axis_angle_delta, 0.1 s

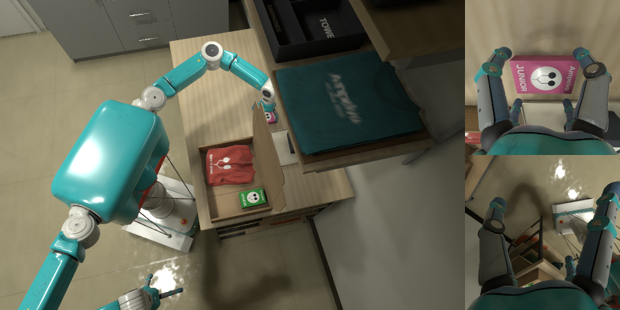R 338 -397 168, 0 0 -100, -58 82 0, 126, tips 0 -73 123, 95 0 109, 0 73 123, -96 0 109. L 485 511 47, -1 0 -100, 23 97 0, 116, tips 0 65 124, 65 0 124, 0 -65 124, -65 0 123. Base. Camera 565 -233 1226, -13 37 -92, 95 32 0

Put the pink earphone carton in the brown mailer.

right thumb: 0.0 0.1 0.0; index: 0.1 0.0 -0.1; middle: 0.0 0.0 0.1; ring: -0.1 0.0 -0.1
left position: 0.4 -0.2 -0.9; rotation: 0.44 -0.65 -0.62 0.1; gripper: 11.6; thumb: 0.0 0.1 0.0; index: 0.0 0.0 0.0; middle: 0.0 0.0 0.0
base: 0.0 0.0 0.0
